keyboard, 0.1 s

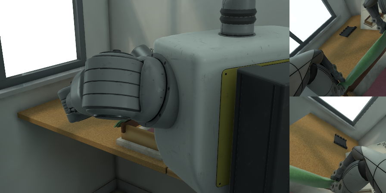R 60 500 1512, -1 100 2, -59 -2 81, 2, tips 15 31 134, 24 49 134, 7 49 135, -11 46 60. L -65 500 1346, -1 100 1, 59 2 -81, 2, tips 15 -32 134, 25 -50 134, 7 -50 135, -11 -47 60. Base. Camera 672, -1 33 94, 100 2 0

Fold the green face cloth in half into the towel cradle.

R> d1 x2 L> d1 x2
